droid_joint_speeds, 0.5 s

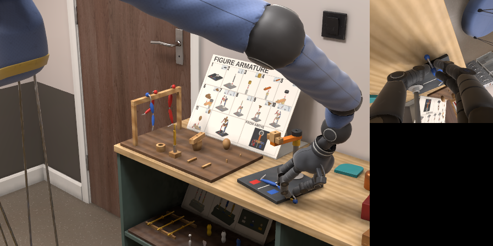R joints 34 69 -63 75 -51 19 -42, 637 -612 41, 15 49 -86, -69 67 27, 9, tips 0 -14 177, 15 15 178, -15 21 178. Torso joints 921. Base. Camera -769 -1289 825, 75 56 -35, 60 -80 -1

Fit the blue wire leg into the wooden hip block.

[0.00, -0.02, -0.01, -0.03, 0.00, 0.01, -0.02, 0.85, 0.000, -0.018, -0.001, 0.000, 0.015, 0.000, 0.000, 0.002, 0.000, 0.000, 0.000, 0.000, 0.000]
